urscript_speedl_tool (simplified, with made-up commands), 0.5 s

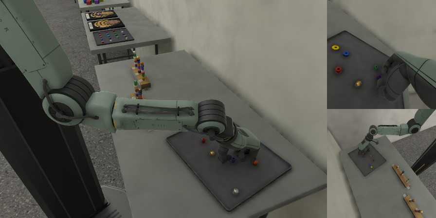R 211 570 467, 0 100 0, 94 0 35, 9, tips 22 36 129, 24 76 131, 8 52 89, -13 49 79. Base. Camera 594, -2 61 79, 100 3 0

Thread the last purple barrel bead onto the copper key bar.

speedl(in_tool([0.001, 0.005, 0.035, 0.00, 0.00, 0.00]), a=5)
rq_move(255)
set_thumb([0.000, 0.010, 0.000])
set_index([0.003, -0.017, 0.000])
set_middle([0.000, 0.000, 0.000])
set_ring([0.000, 0.000, 0.000])
set_base([0.000, 0.000, 0.000])
